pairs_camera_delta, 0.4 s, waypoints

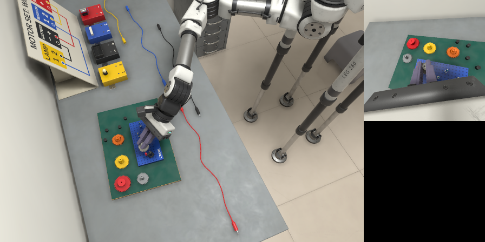R -129 74 931, -52 73 45, -64 -68 36, 9. Base. Camera 1756, -2 -45 -89

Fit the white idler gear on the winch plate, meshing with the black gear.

position x=+0 y=+2 z=+4 grip=-9 | base forward=+0 left=+0 turn_left=+0.0
